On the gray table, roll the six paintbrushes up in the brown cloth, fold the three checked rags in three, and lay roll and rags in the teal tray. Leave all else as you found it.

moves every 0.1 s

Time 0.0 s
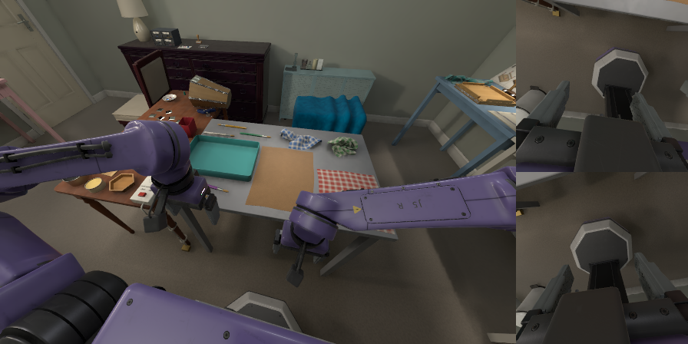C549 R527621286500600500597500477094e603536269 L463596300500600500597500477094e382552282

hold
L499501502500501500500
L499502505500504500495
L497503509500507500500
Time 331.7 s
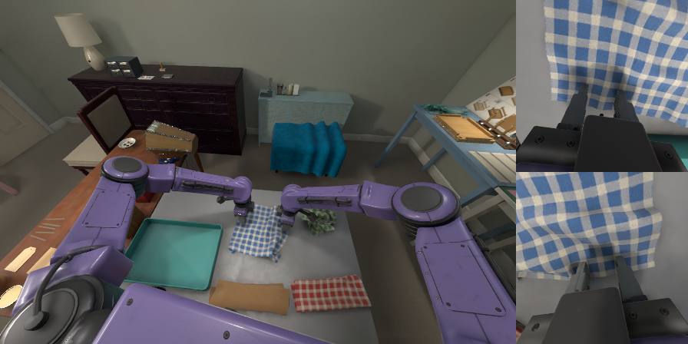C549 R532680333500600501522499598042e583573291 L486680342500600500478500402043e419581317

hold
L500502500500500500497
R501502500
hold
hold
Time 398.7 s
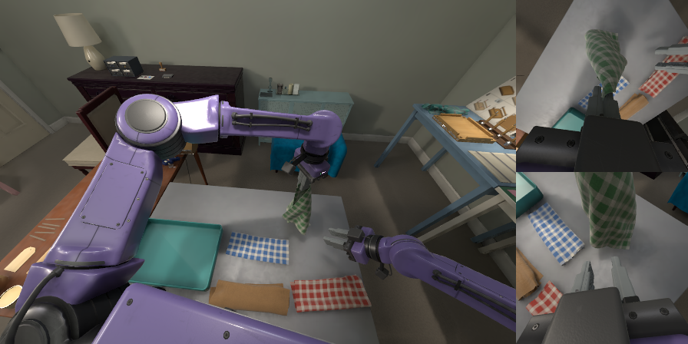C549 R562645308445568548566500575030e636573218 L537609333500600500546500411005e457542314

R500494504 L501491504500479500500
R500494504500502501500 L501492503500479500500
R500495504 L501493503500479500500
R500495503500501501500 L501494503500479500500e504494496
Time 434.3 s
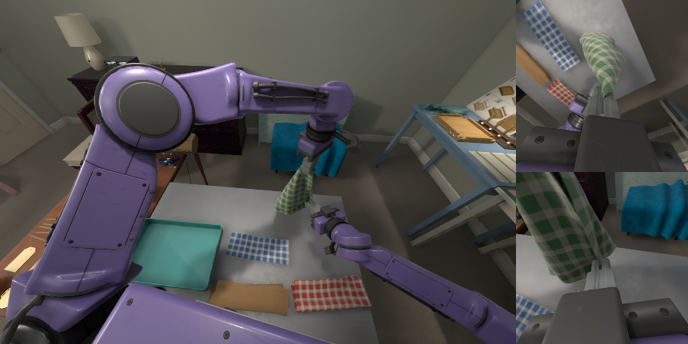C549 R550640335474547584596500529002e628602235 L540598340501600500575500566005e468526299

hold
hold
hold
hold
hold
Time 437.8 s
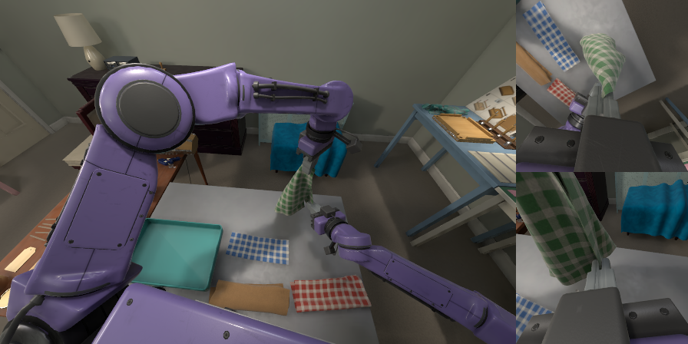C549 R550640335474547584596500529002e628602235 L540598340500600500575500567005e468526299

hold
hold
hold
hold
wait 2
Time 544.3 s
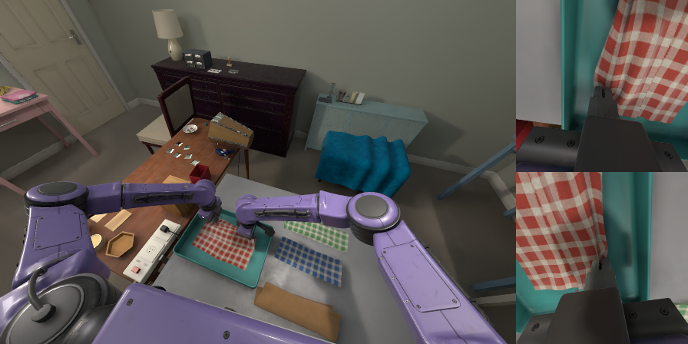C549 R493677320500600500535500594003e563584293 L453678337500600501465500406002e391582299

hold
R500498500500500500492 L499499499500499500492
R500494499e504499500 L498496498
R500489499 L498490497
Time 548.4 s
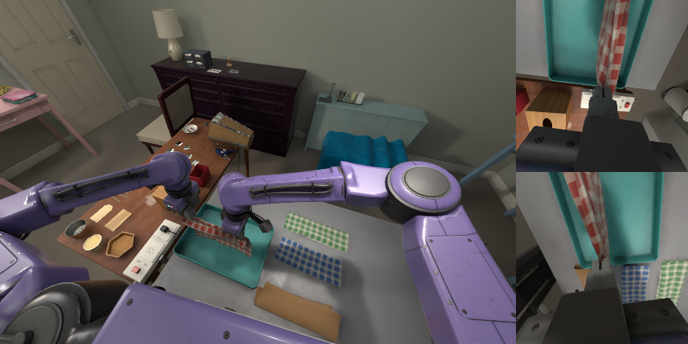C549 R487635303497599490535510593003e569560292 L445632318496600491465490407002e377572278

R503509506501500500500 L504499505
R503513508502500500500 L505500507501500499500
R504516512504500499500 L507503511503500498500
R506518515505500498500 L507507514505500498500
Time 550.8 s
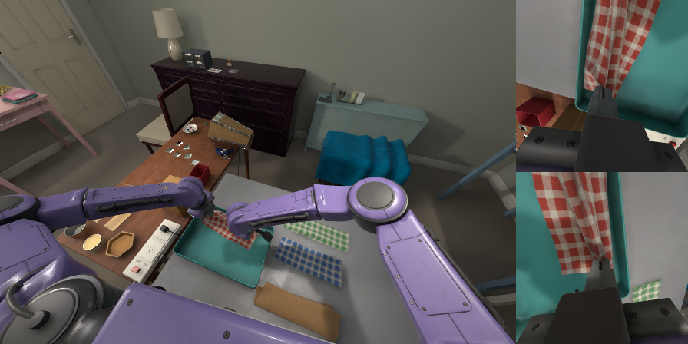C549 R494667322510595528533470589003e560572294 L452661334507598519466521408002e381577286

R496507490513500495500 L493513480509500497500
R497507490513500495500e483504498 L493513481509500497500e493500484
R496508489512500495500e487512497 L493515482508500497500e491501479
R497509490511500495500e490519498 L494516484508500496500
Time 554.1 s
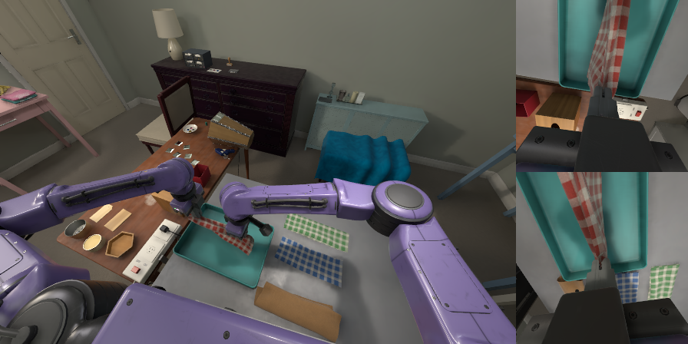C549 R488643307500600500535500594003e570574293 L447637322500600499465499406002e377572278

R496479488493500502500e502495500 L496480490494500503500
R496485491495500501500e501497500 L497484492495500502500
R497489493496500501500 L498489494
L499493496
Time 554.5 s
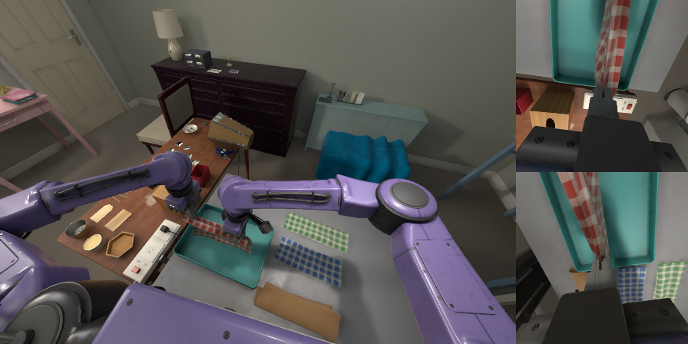C549 R487637304498600493535507593003e570573293 L446631319497600493465492406002e377572279

hold
R500499499
hold
hold
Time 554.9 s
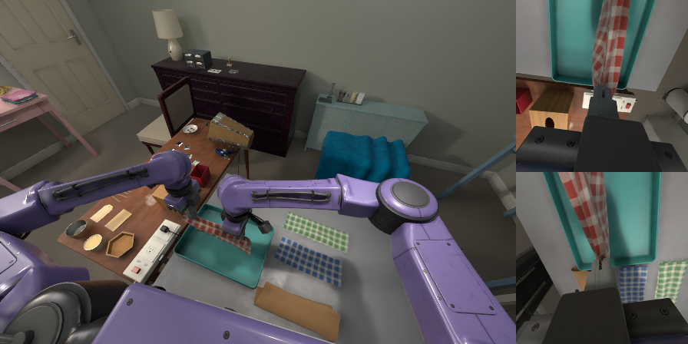C549 R487637303497600492535508593003e570572293 L446630319497600493465492407002e377572278

hold
hold
L500500500
hold
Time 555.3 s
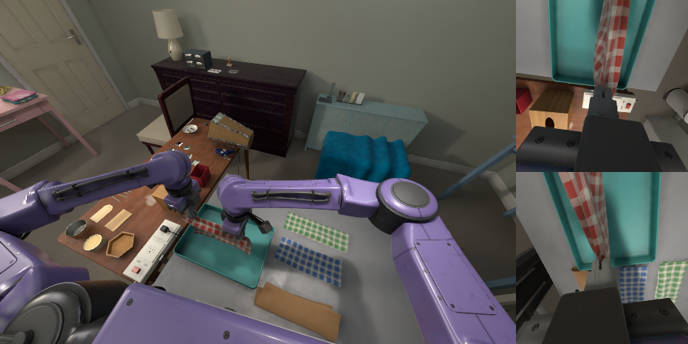C549 R487637303497600492535508593003e570572293 L446631319497600493465492407002e377572278

hold
hold
hold
hold
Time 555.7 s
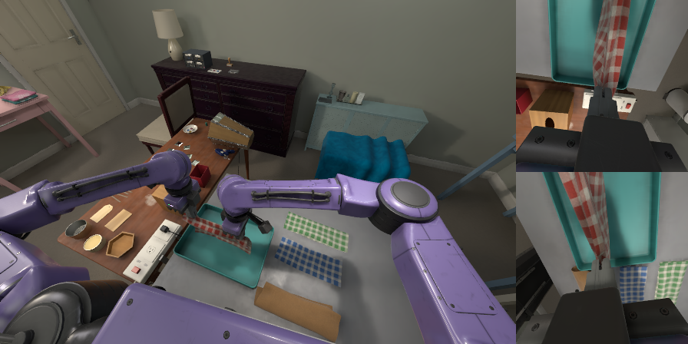C549 R487637303497600492535508593003e570572293 L446631319497600493465492407002e377572278

hold
hold
hold
hold
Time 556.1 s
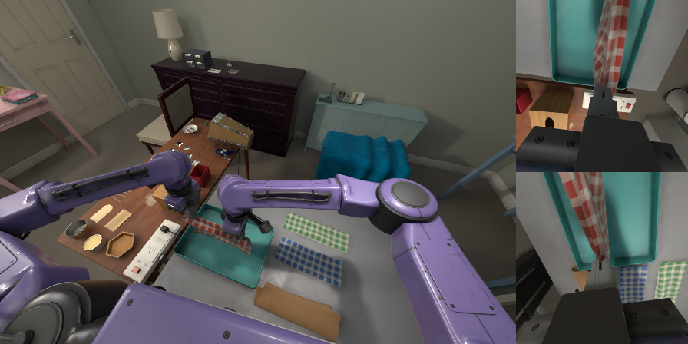C549 R487637303497600492535508593003e570572293 L446631319497600493465492407002e377572278

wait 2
R501501502 L501502501
R502503504 L502505503
R503505506501500500500 L503509506501500500500
R504508508502500500500 L504511509502500499500
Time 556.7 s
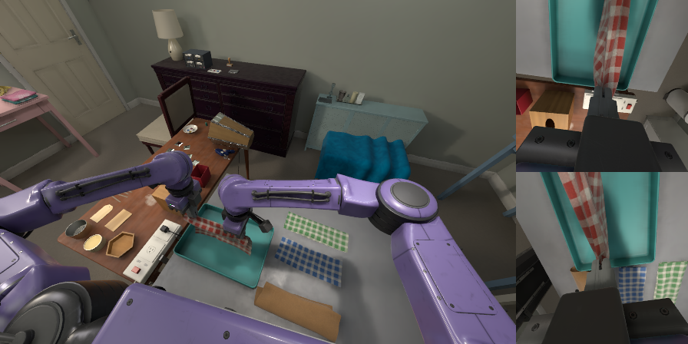C549 R487638305497600493535508593003e571573293 L447632320497600493465492406002e377572279

R505511512504501499500 L505514512504501499500e502504506
R506513515505501498500 L506515514505500498500e503505507
R506515516504500498500 L506516516504500498500e504505509
R506516517503500499500 L506516517504500498500e505503510
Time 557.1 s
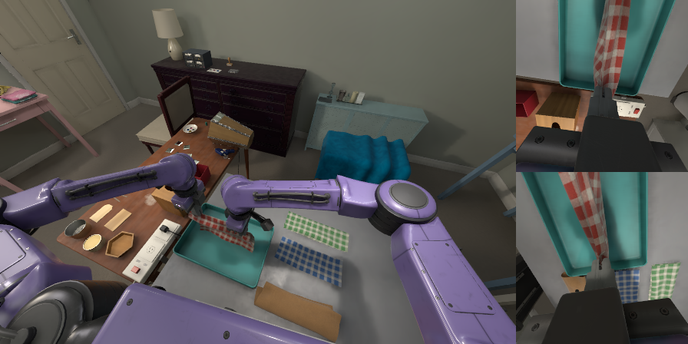C549 R489640309499600497536503593003e571574293 L448636324499600497465496406002e378572282

R507517517502500500500e501507499 L506517517e507503512
R507517517e502511499 L507517517e508503514
R507517516501500500500e501512499 L507517516
R506517515e499515499 L506517516
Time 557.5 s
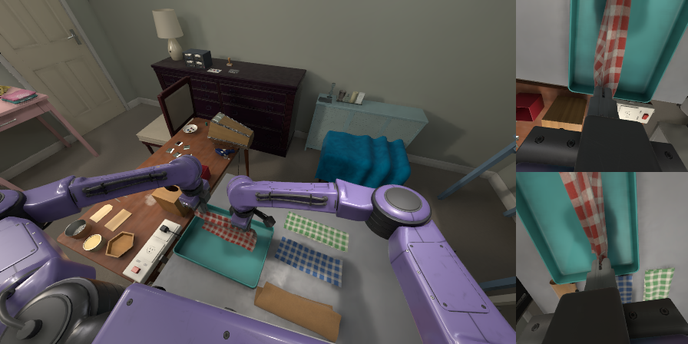C549 R491647315499600499536501593003e571578293 L451643330500600499465499406002e381573287

R506517516 L506517516
R506517516 L506517516
R507517516 L506517515
R507517516 L506517515
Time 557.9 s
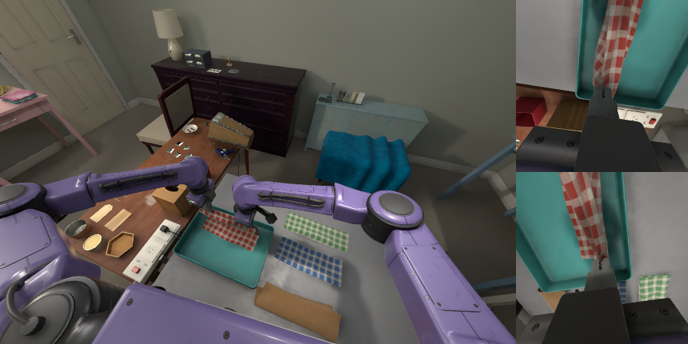C549 R493654321499600499536501593003e571582293 L453649336500600499465499406002e384574292

R507517516 L506517515
R506517515 L506517515
R505517513502500499500 L505518513501500500500
R503517509505500498500e498509498 L503519509503500499500
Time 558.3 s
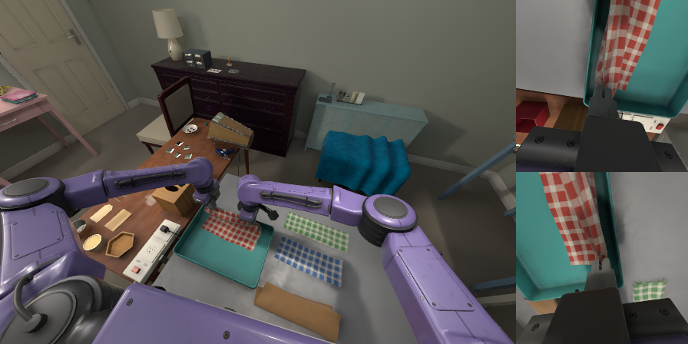C549 R495660326500600500536500593003e570585292 L455655341500600499465499406002e388576296

R500515501509500497500e498506499 L500520502507500498500
R497512492513500496500e498502500 L497518494509500497500
R495510486515500494500e495497501 L495515487510500496500
R494508485515500494500 L494513483510500496500
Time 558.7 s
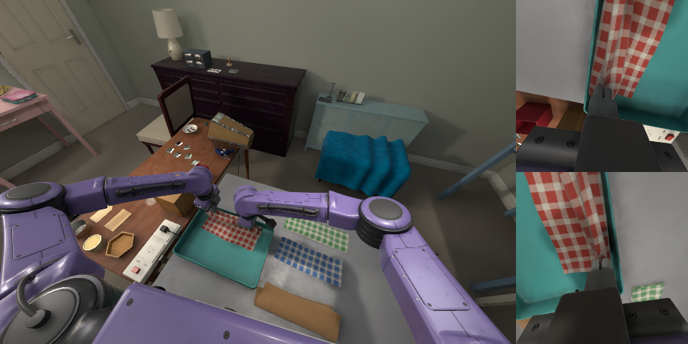C549 R495665325504599513535486593003e569587292 L454662340503600508465509407002e386578294

R495508486514500494500 L494511482510500496500
R495508487514500495500 L494510482510500496500
R495508486514500495500 L494509482510500496500
R495508486513500495500e484500500 L493509482509500496500
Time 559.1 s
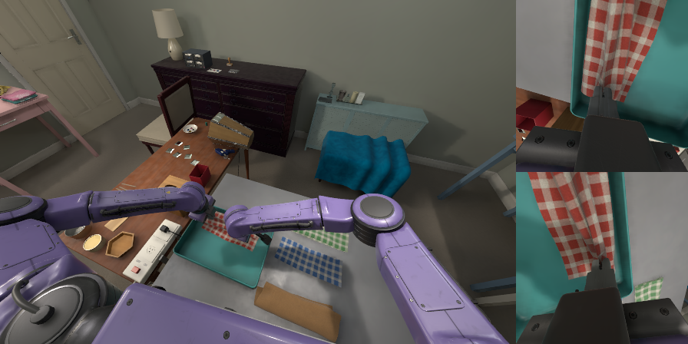C549 R493667320511595530534468589003e564585292 L452666334507598521466522409002e381579285

R495508486513500495500e483503499 L493510482509500496500
R495509487512500495500e481503499 L494512483509500497500
R495511487512500495500e480504498 L494514484509500497500
R496512488511500496500 L495515485509500497500
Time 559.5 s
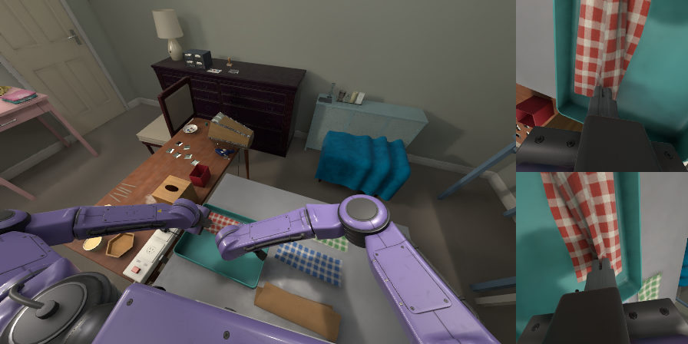C549 R491671316516588544532453583003e558586292 L450670328511594531467533412002e377579278

R496511489510500496500e483510496 L495514487508500497500
R497509491508500497500e487512496 L496512489507500497500
R497507493506500498500e492514496 L497509491505500498500
R499505495504500498500e496514496 L498506493503500499500
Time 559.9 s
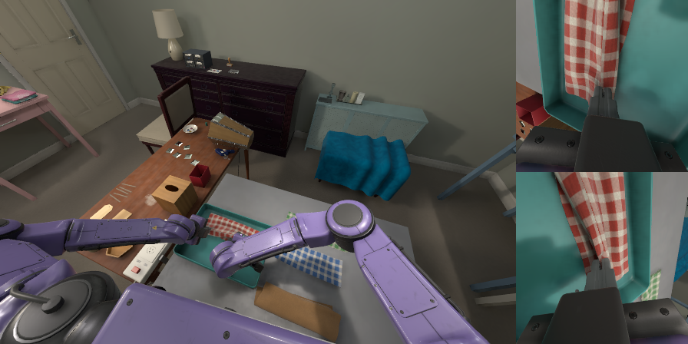C549 R490674312519583553530444577003e553590291 L448674324515591539468542415002e375579275

R499503497503500499500
L500502499501500500500
L500501500
hold
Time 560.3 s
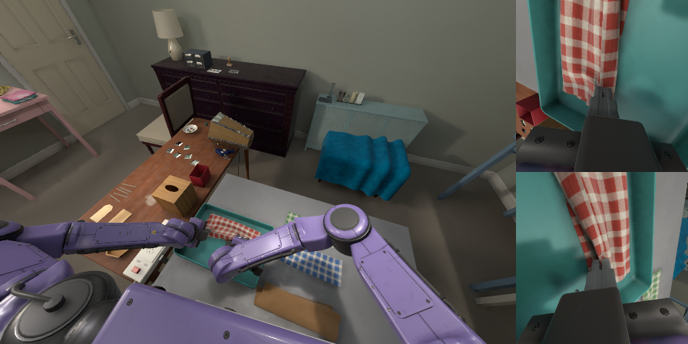C549 R490675311520581555529442576003e553592290 L448675323515590541468543416002e375579274

hold
L500498501
L501496502499500500500
L502494504498500500500
L502492506497500501500
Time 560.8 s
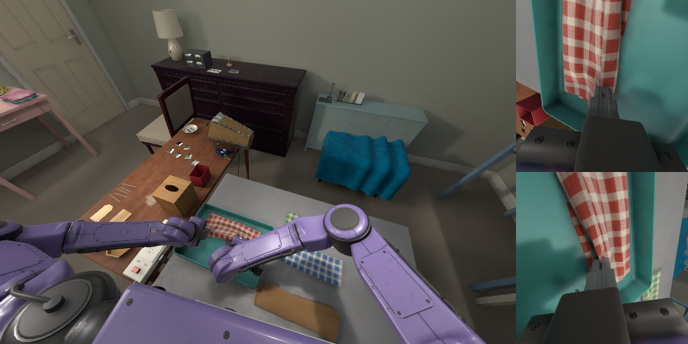C549 R490675311520581555529442576003e553592290 L448674324515591540468542415002e375579274

L503490507497500501500
L503487509497500502500
L504486509496500501500
L504487509496500501500
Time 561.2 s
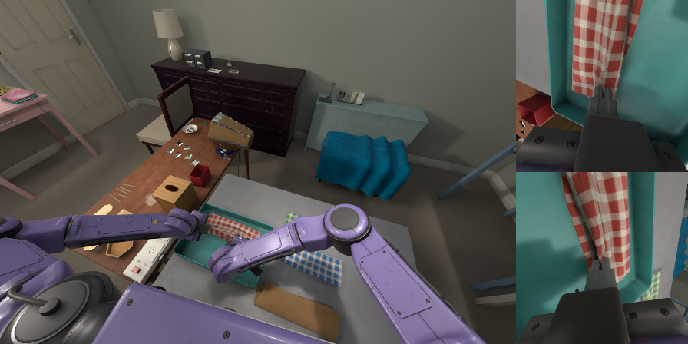C549 R490675311520581555529442576003e553592290 L449671326513592536468538413002e376578275

L504491511496500501500
L505495513
L505501514
L505507513
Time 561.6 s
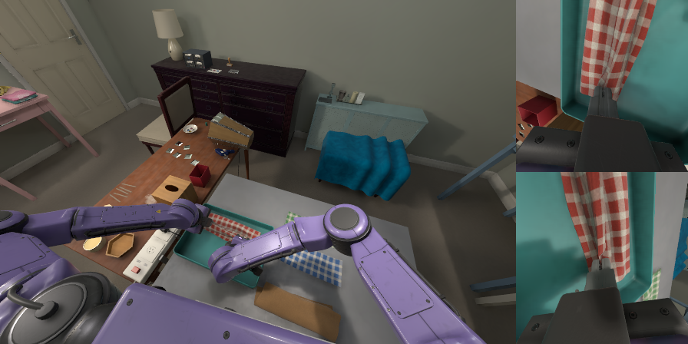C549 R490675311520581555529442576003e553592290 L451668331513594532467535412002e377579279

L503511509502500500500
L501514503504500499500
L499514497506500498500
L497512492506500498500
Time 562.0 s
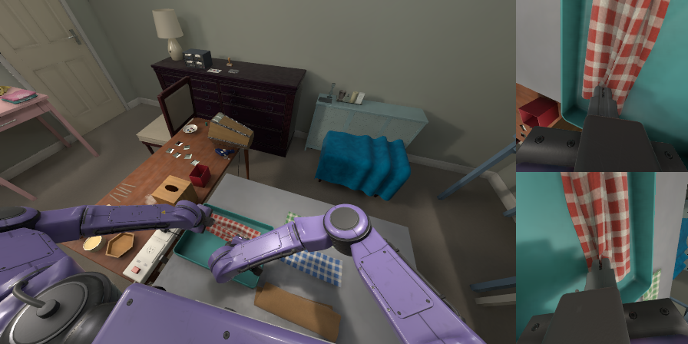C549 R490675311520581555529442576003e553592290 L451673332513592536468538413002e378580281

L496508490505500498500
L496505489504500498500
L497503491
L498502493
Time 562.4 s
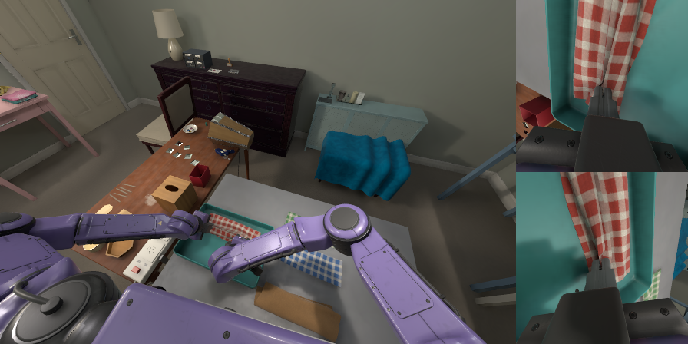C549 R490675311520581555529442576003e553592290 L450675329516590540469543416002e377580278

L499501496501500500500
hold
hold
L500500500
hold
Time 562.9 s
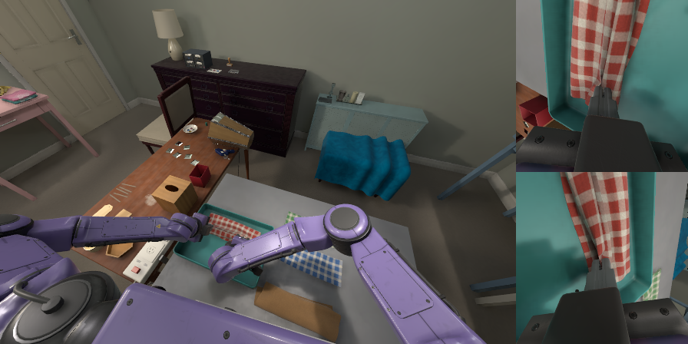C549 R490675311520581555529442576003e553592290 L450676328516590541469544416002e377580278

hold
R501498501498500501500 L500497501498500501500
R501495502496500501500 L501493502497500501500
R502491504492500503500 L502487503494500502500
R503488505490500504500 L502483503492500503500
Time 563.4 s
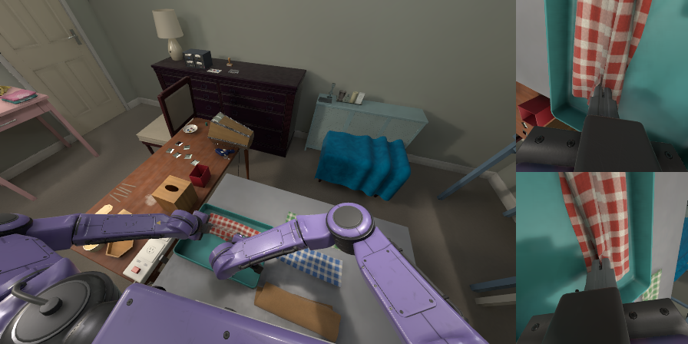C549 R490674312519584551530446578003e555591291 L450674329514591538468541414002e377580278

R504484507487500505500 L502477505490500504500
R504481508484500505500e524493503 L502473505488500505500
R504478509483500506500e525494502 L503470506487500505500
R503476509483499506500e523494501 L503470506487500505500
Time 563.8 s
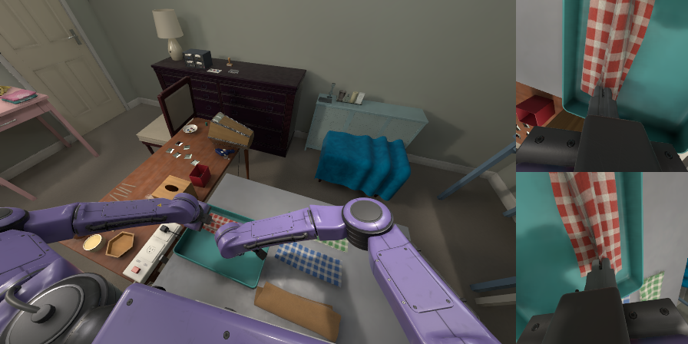C549 R491667315514593535533462587003e563588292 L450665331509596526466527410002e378578280

R503474509484500506500e520492501 L504470507488500505500e507497514
R503473509484500506500e517492501 L503470507488500505500e508498514
R503472508485500506500e516493500 L503470507489500504500
R504471509486500506500e513493500 L503469508490500503500
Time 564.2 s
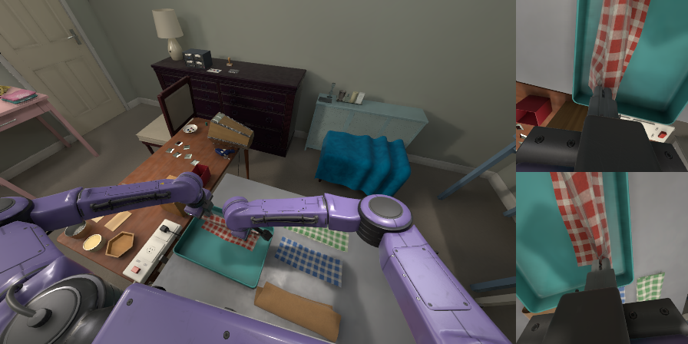C549 R492658318506598517534482592003e569585292 L451654333504599512465512407002e380576285

R504471509487500505500e510492500 L504469509491500503500
R504471510489500504500e505491501 L504470510493500503500
R505471511492500502500 L505470511495500502500
R505471512494500502500 L505471512496500502500
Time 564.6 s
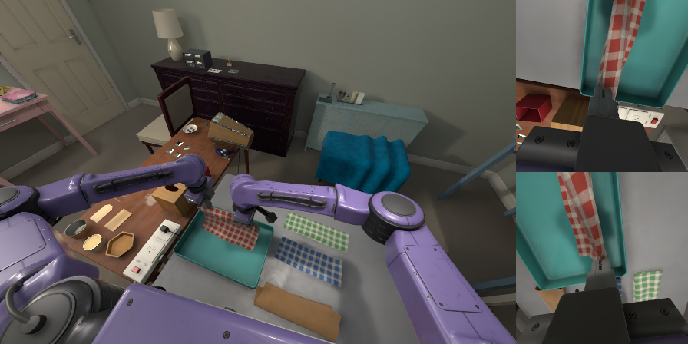C549 R493649321501600504535495594003e572582292 L453645336501600503465503406001e383574290

R505471513 L505471513497500501500
R505472514e501488501 L505471514
R505475513499500500500 L505474513
R504479511 L505478511
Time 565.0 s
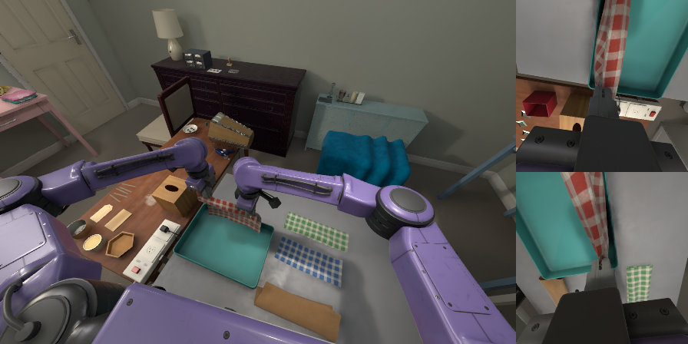C549 R495638326500600500535500594003e572577293 L455633341500600500465500406001e386571293

R503484508 L503484508
R502488506 L502488507
R502493504 L501493504
hold
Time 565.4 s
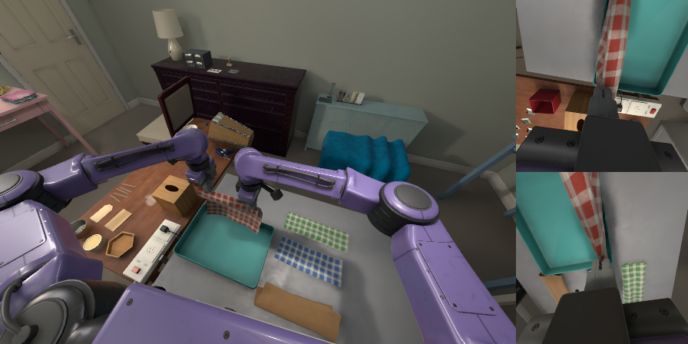C549 R496633328500600500535500594003e572575293 L455629344500600500465500406001e387570295

hold
hold
hold
hold
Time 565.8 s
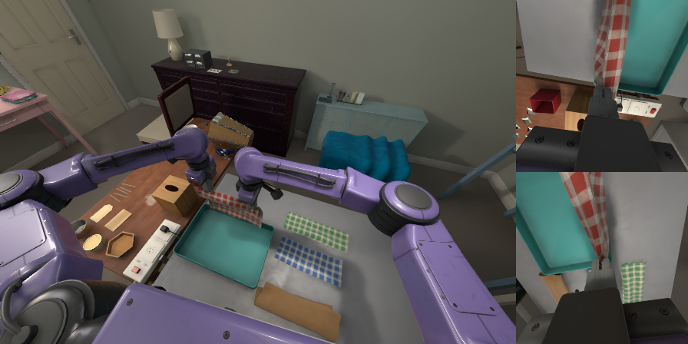C549 R496633329500600500535500594003e572574293 L456628344500600500465500406001e387569295

hold
hold
hold
hold
